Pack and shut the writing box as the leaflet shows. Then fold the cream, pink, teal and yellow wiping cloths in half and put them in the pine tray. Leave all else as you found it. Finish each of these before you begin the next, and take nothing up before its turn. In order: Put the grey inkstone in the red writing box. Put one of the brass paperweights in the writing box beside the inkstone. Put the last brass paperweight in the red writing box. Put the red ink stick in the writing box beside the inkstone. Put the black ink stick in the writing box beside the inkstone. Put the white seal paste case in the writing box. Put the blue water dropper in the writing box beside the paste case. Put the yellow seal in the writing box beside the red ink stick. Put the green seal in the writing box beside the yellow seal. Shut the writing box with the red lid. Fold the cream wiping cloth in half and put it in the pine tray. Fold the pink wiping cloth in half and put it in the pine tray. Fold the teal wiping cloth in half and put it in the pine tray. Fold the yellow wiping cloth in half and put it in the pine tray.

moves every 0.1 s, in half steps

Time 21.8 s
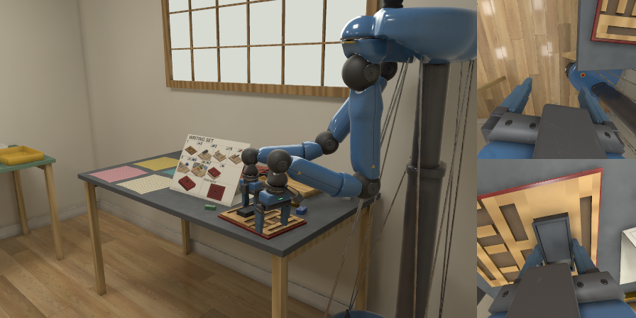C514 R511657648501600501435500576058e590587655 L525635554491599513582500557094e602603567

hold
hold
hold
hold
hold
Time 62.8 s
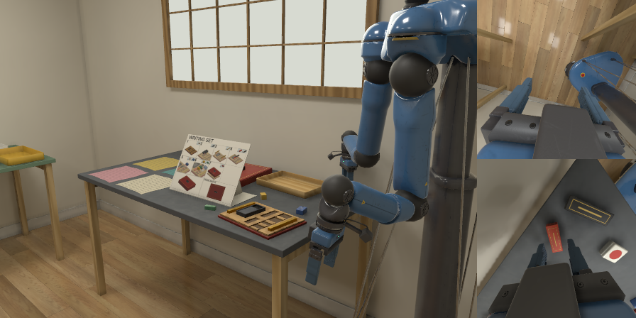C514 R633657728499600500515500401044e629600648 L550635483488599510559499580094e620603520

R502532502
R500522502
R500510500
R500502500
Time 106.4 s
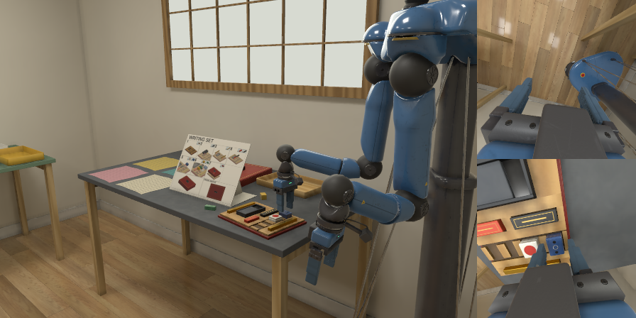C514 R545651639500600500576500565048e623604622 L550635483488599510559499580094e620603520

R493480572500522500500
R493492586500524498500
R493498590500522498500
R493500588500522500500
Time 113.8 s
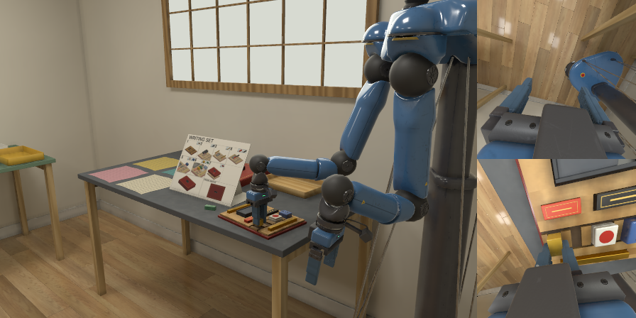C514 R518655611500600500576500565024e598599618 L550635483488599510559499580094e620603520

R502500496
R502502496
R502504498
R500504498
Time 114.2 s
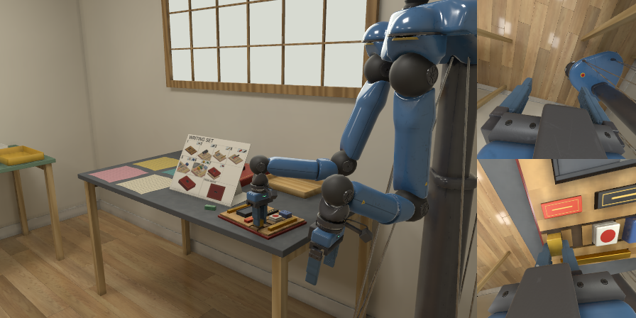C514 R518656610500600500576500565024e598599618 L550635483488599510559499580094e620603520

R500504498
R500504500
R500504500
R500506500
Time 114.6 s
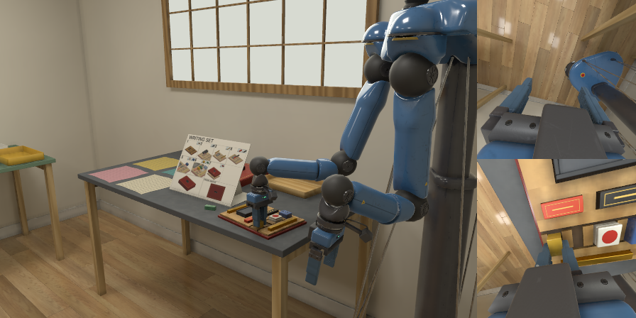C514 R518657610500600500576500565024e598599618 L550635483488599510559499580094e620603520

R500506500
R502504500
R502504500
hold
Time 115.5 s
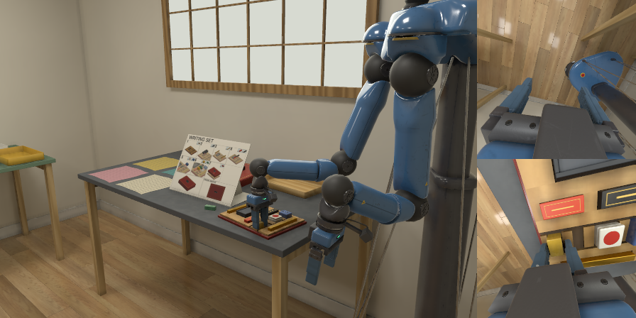C514 R518659610501600500576500565034e598599618 L550635483488599510559500580094e620603520

hold
hold
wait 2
R500488500
R500478500500500502500
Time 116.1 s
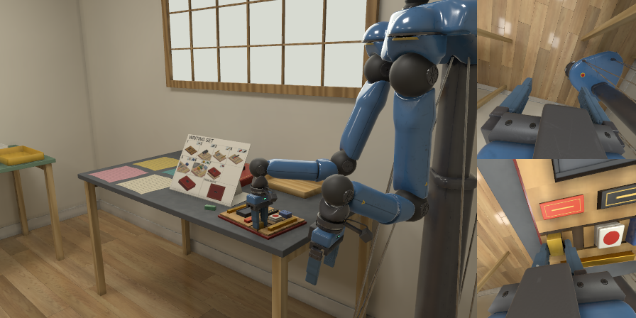C514 R518658610501600500576500565033e598599618 L550635483488599510559499580094e620603520

R500466500
R502460500
R500464500
R500474500
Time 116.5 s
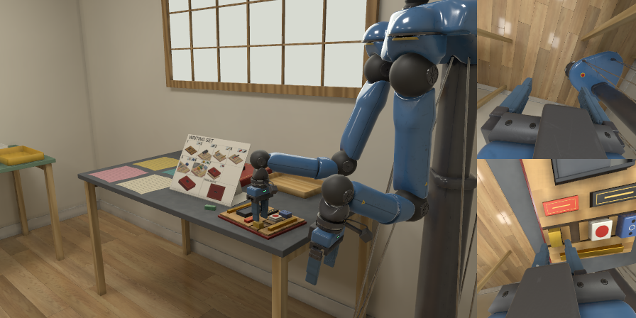C514 R518650610500600500576500565033e598599618 L550635483488599510559500580094e620603520

R500486500
hold
hold
B500499501
B501493509
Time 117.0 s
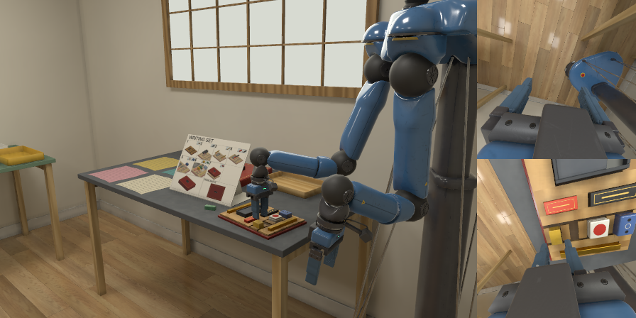C514 R518648610500600500576500565033e598599618 L550635483488599510559499581094e620603520

B502481525
B504467542
B505457554
B506451561
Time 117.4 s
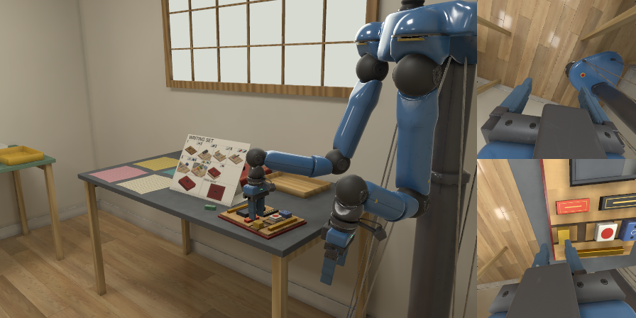C514 R514648608500600500568500574033e592599626 L560636485487599509550499587094e625603530

B507449564
B507452562
B506459554
B505469541
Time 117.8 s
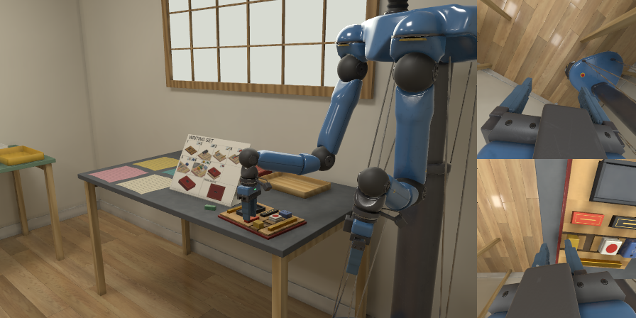C514 R508648607500600500553501585033e581599637 L576635495485599505533500595094e631603550

B503482525
hold
hold
hold
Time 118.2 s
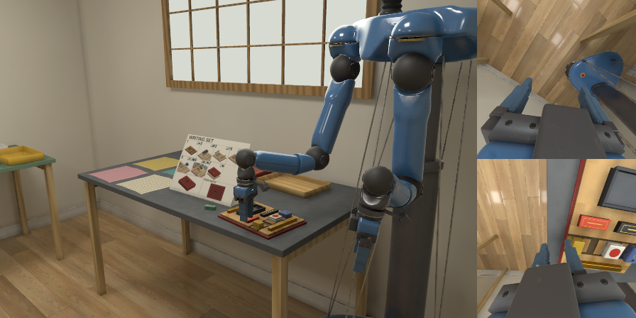C514 R505648605500600500549500587033e578599639 L579635497485599505528500596094e632603554

hold
hold
hold
R495500509500504500537 B500500500
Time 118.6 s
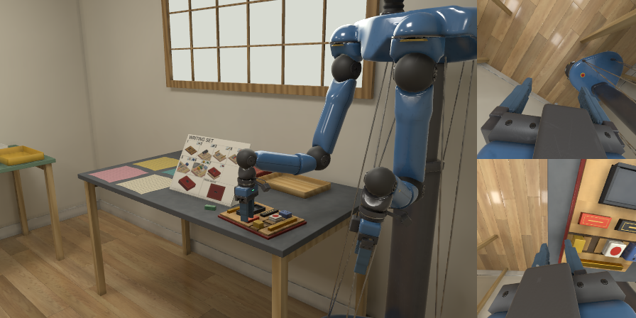C514 R506648605500600500549500587033e578599639 L579635496485599505528499596094e632603554

R492500512500508500500
R486498523500516500500
R477498534500524500500
R470500544500530500500
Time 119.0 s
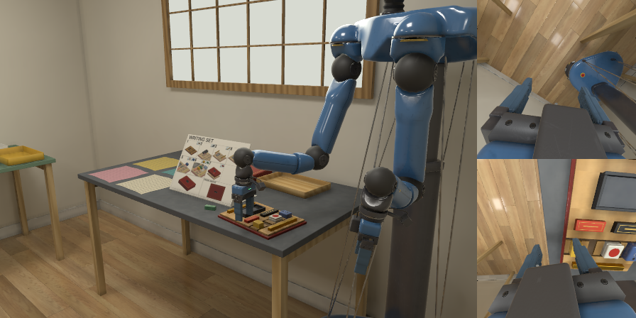C514 R503648609500600500559500581070e576598640 L579635495485599505528499596094e632603554

R466500554500532500500
R466500556500534500500
R464500553500534500500
R465498551500534500500
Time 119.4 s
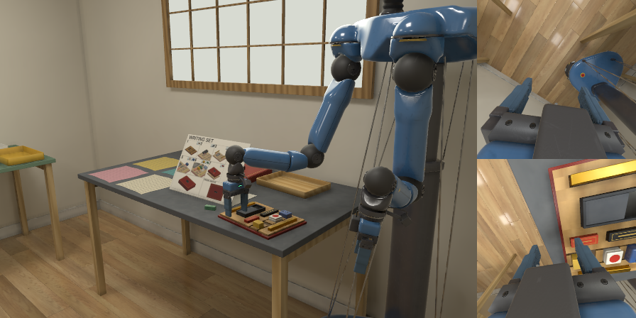C514 R495648621500600499578500563070e572597643 L579635496485599505528500596094e632603554

R467498552500534500500
R465498551502534501500
R466500554502534501500
R466500554500534500500
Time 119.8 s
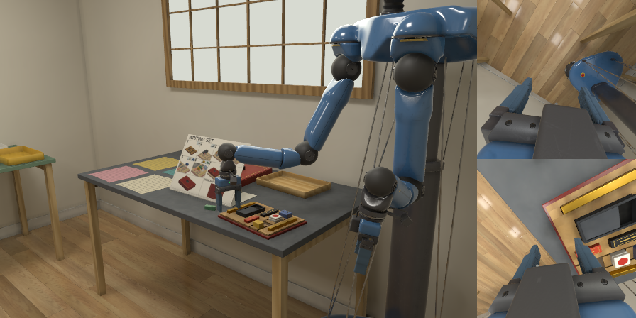C514 R487648633500600500592500540070e566595646 L579635496485599505528499596094e632603554

R466500554500534500500
R468500556500534500500
R469502559500534500500
R469502559502534501500
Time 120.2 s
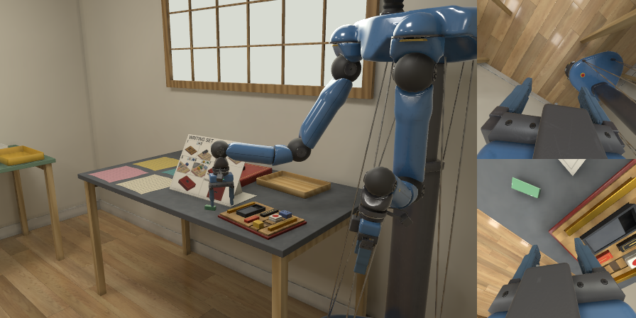C514 R480649645500600499599500515070e559592650 L579635496485599505528499596094e632603554

R469502559502534501500
R468502561500534500500
R468502561500534500500
R469504559499534502500
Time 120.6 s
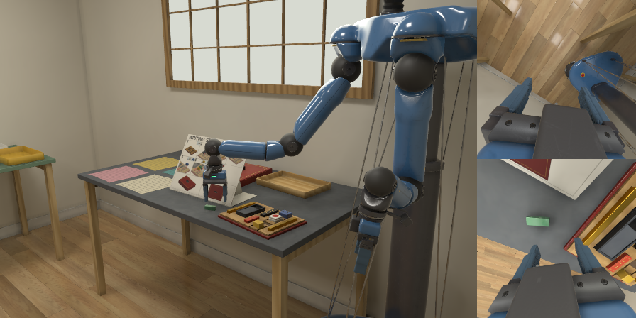C514 R473649659501600499599499488070e552587655 L579635496485599505528499596094e632603554

R472504556500534500500
R477506547502528501500
R481508536502520501500
R491514520500512500500
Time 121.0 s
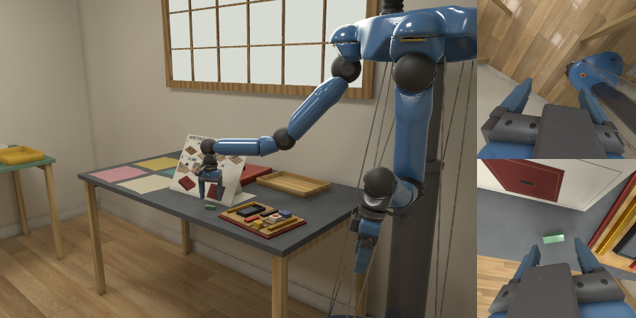C514 R468651669500600500595499469070e546582659 L579635496485599505528500596094e632603554

R495514507
R500510500
hold
hold
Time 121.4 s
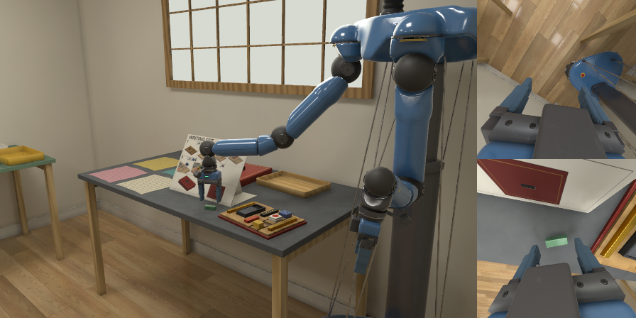C514 R467653670500600499594499466070e545581660 L579635496485599505528499596094e632603554

hold
hold
R500508500502498501500
R501516498
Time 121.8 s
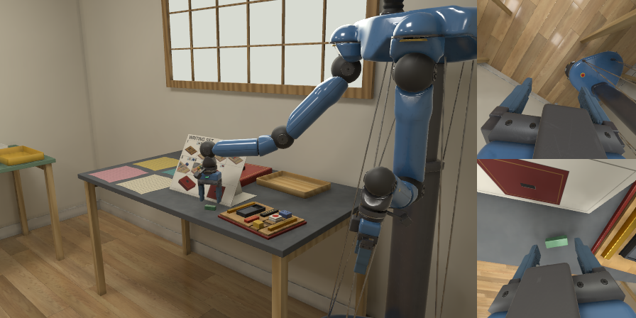C514 R467654670500600500594500466070e545581660 L579635496485599505528500596094e632603554

R499524496
R501530496
R501526498499498502500
R500518500
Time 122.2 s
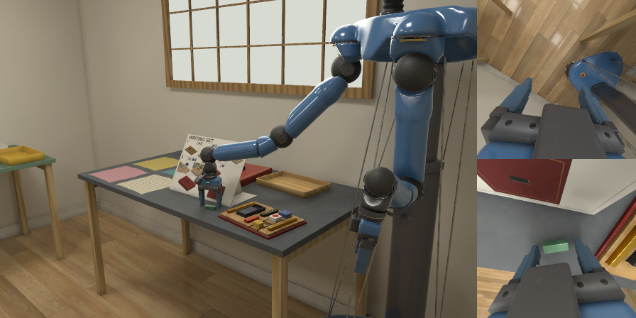C514 R467660669500600500594500467070e544580660 L579635496485599505528499596094e632603554

R499510502500500500500
hold
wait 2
R501500498500500500460
R501500498500500500460
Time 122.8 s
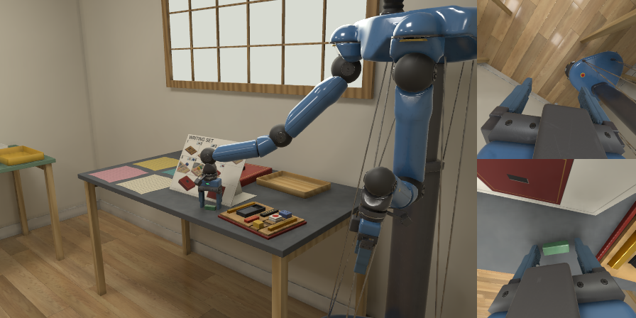C514 R467661669500600500594500467070e543579660 L579635496485599505528499596094e632603554

R500498500500500500460
hold
hold
hold
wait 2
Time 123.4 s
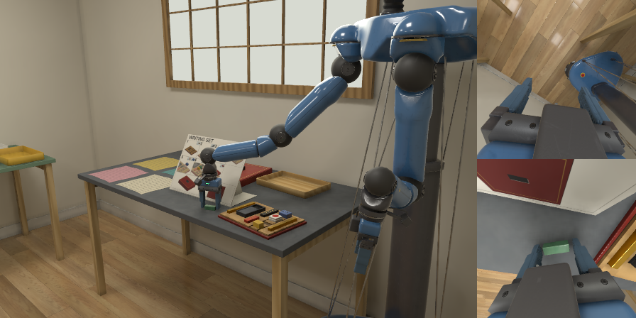C514 R467661670500600500594500467055e543579660 L579635496485599505528499596094e632603554

R500500500500500500460
R502500501500500500490
R502500501500500500490
R500500500500500500490
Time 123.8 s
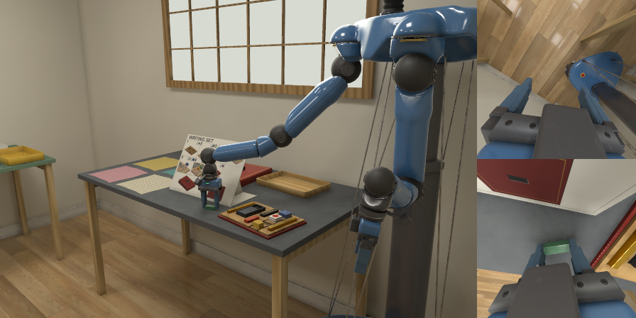C514 R467661670500600500594500467049e543580660 L579635496485599505528499596094e632603554

hold
hold
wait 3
R500490500
R500476500
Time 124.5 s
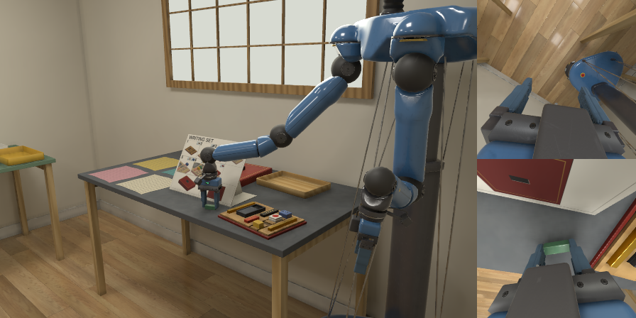C514 R467660670500600500594500467049e544580660 L579635496485599505528499596094e632603554

R503456499
R509440493500502500500
R531448473500508500500
R554464453500514500500
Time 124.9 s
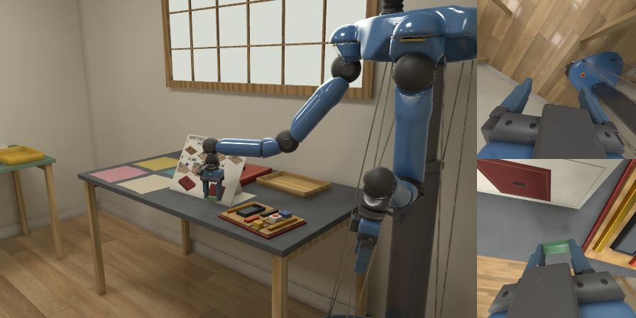C514 R471649666499600500593501463049e550585658 L579635496485599505528500596094e632603554

R568484443501516498500
R572496438499518497500
R571500436498520499500
R570502438500518500500
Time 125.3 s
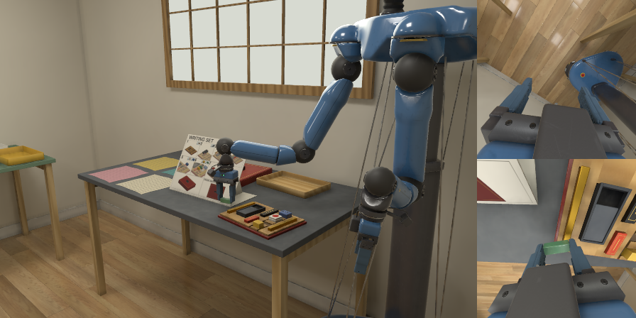C514 R487647652499600500587501450049e565595652 L579635496485599505528499596094e632603554

R572502438501518498500
R572500438498518499500
R570500440498518499500
R570500438501518498500
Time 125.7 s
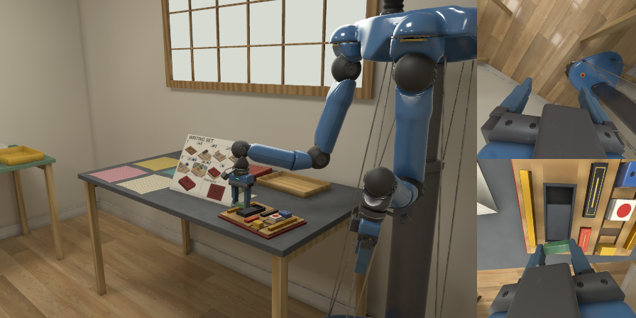C514 R503648639500600500579501439049e580600649 L579635496485599505528500596094e632603554

R570500438500518500500
R572502440498518499500
R572502440498518499500
R567504441498518499500
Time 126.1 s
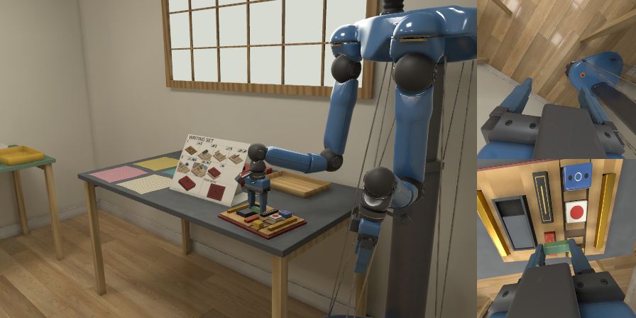C514 R517648627499600500571501430049e593603648 L579635496485599505528499596094e632603554

R553520453498514499500
R537536468501510498500
R518534485
R504526495
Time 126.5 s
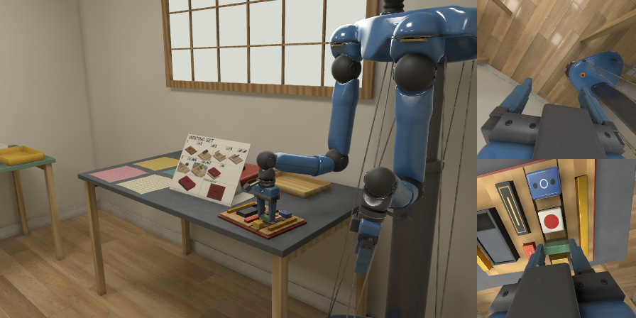C514 R525654619500600501565500424049e599604649 L579635496485599505528499596094e632603554

R500514500
hold
hold
hold
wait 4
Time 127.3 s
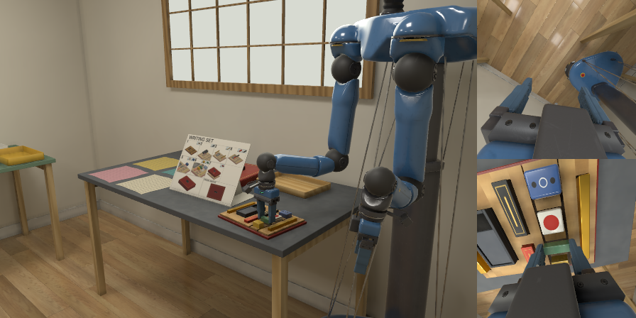C514 R525655619500600500565500424049e599604649 L579635496485599505528499596094e632603554

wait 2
R500500500
R501502498
R501504498
R500506500
R499506502
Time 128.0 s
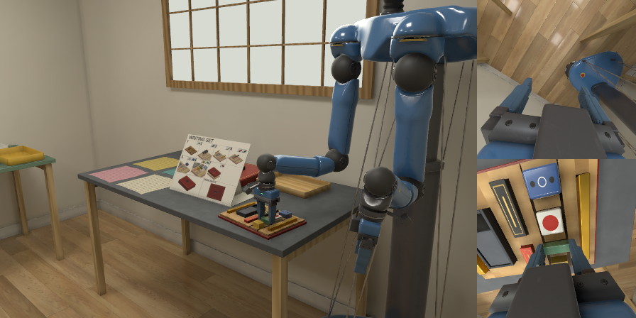C514 R525656619500600500565500424049e599604649 L579635496485599505528499596094e632603554

R500506500
R500506500
R500506500
R502504501
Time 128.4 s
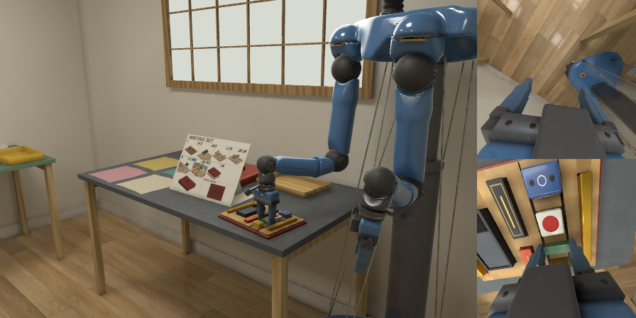C514 R525658619500600500565500424049e599604649 L579635496485599505528499596094e632603554

R502504501
hold
hold
R500500500
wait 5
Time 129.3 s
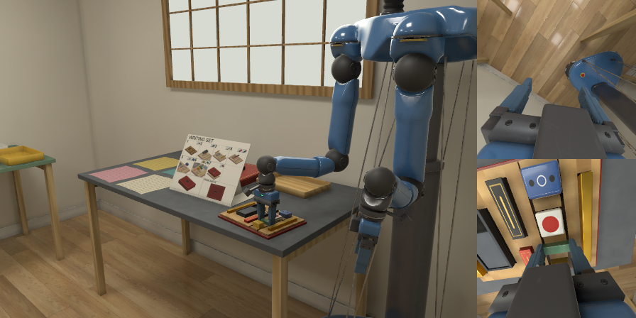C514 R525658619500600500565500424049e599604649 L579635496485599505528499596094e632603554

R500500500499500502510
R500500500499500502508
hold
hold
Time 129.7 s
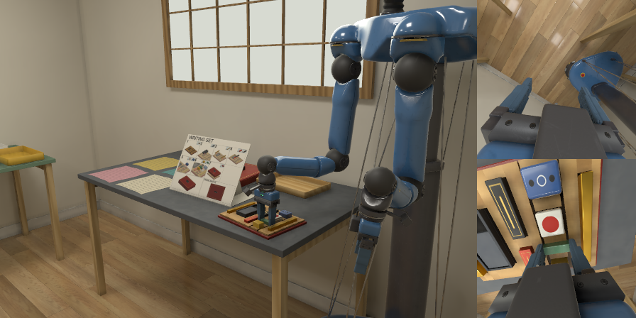C514 R525658619499600500565500424054e599604649 L579635496485599505528500596094e632603554

hold
hold
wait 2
R500488500
R501476503
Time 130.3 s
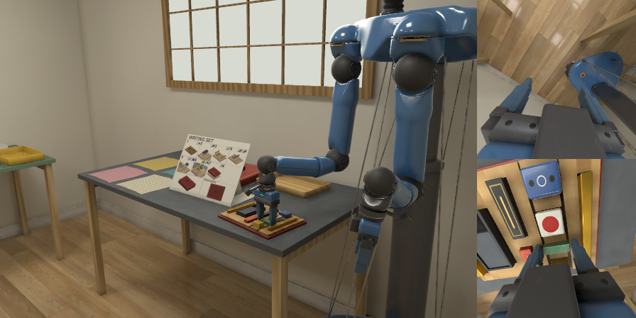C514 R525657619499600500565501424057e599604649 L579635496485599505528499596094e632603554

R504458512
R508446526500502500528
R512452551497512501500
R516466575497522503500
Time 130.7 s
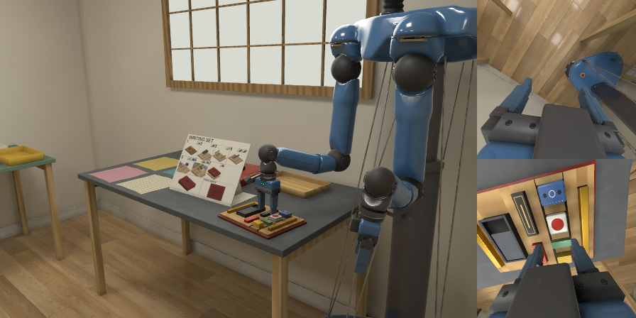C514 R527647625499600499562500422057e602604651 L579635495485599505528499596094e632603554

R520476588498526506500
R523482593497528508500
R522484595497528508500
R522484595498526506500
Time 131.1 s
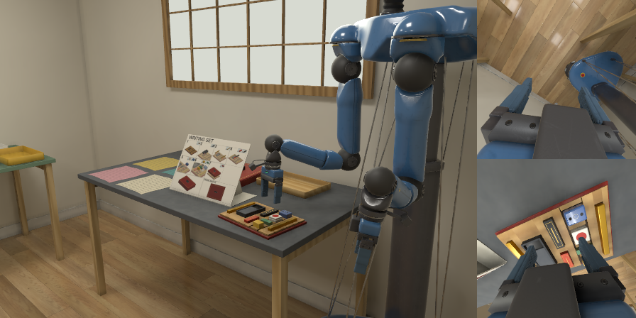C514 R532643645493600497545500411085e613604652 L579635496485599505528499596094e632603554

R522486595498524506500
R520486594498524506500
R519486596498526506500
R519488598500526506500
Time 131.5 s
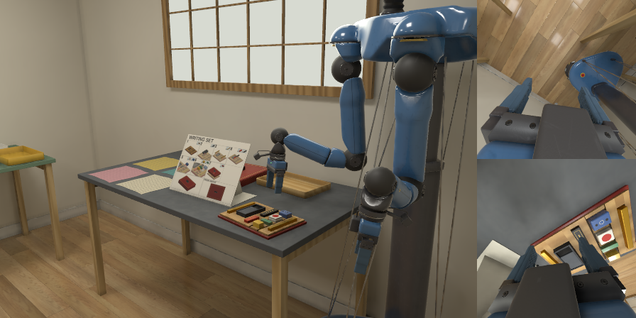C514 R536639666488599496527499404085e617603648 L579635496485599505528499596094e632603554

R518488600501528504500
R518488600502530505500
R516488599502530507500
R516488599502530507500
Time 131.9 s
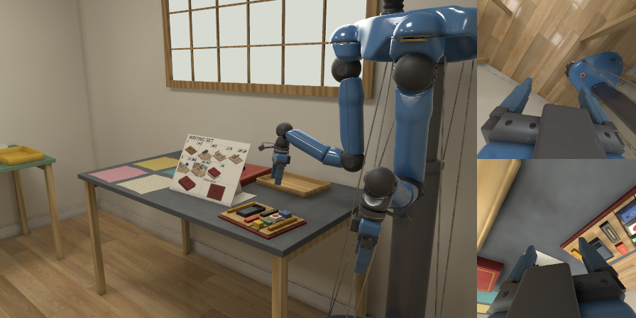C514 R540636687483598499506500400085e614603646 L579635496485599505528499596094e632603554

R516490601502532505500
R513490602504532506500
R513490602504530508500
R511490601502530507500
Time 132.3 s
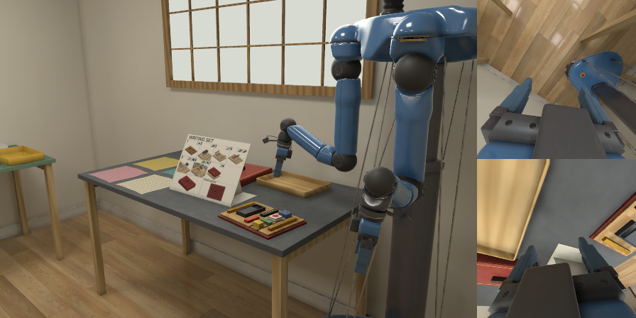C514 R544634709478597504482500402085e606604650 L579635496485599505528499596094e632603554

R503490601502532507500
R492490601502532507500
R480490599502526505500
R468490597503518503500
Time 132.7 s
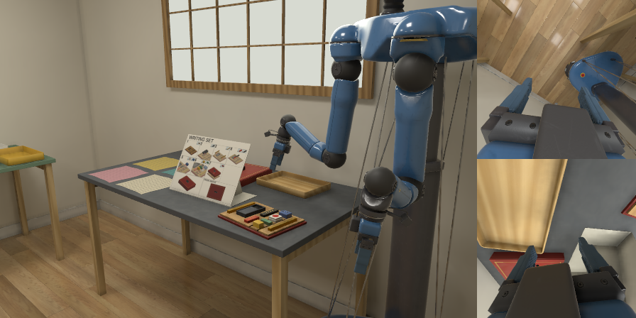C514 R543632731475596510461499408085e598603662 L579635496485599505528499596094e632603554

R456492590504512501500
R447492585504510501500
R443494580501510503500
R439494578501510503500
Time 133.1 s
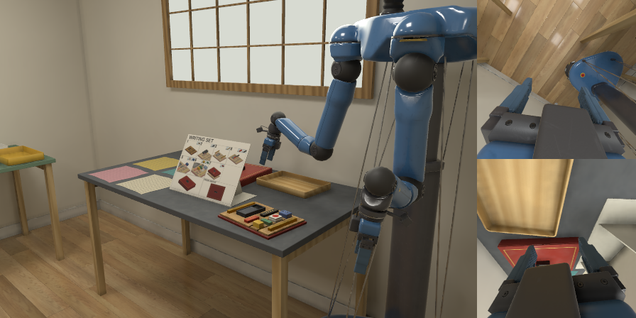C514 R532631751474596513453500412085e588598679 L579635496485599505528499596094e632603554

R439494578503510503500
R439492578503510503500
R437494578503510503500
R437494578503510503500
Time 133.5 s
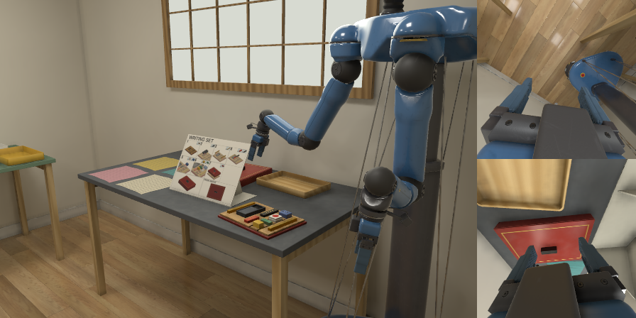C514 R518630768474595517446500416085e577589693 L579635496485599505528499596094e632603554

R437494578503508503500
R439492576501508503500
R444494569501508503500
R452494559504508501500
